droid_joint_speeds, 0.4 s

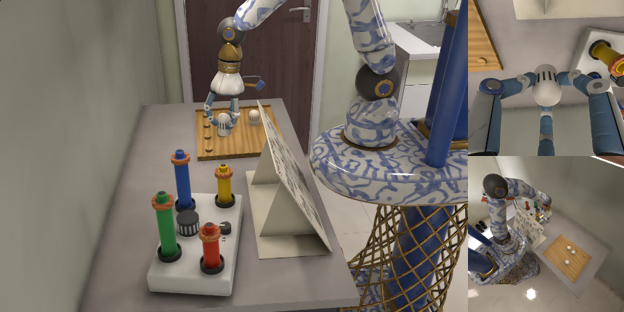R joints 0 14 -10 117 10 43 -75, 468 -46 1020, 12 6 -99, 52 85 11, 32, tips 0 -23 146, 21 13 145, -21 13 146. Torso joints 577. Base. Camera 494 1039 1552, -4 -86 -51, -100 6 -3

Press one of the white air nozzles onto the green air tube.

[-0.42, 0.05, 0.14, -0.27, -0.17, 0.17, 0.70, 0.88, 0.000, 0.000, 0.000, 0.000, 0.000, 0.000, 0.000, 0.000, 0.000, 0.000, 0.000, 0.000, 0.000]
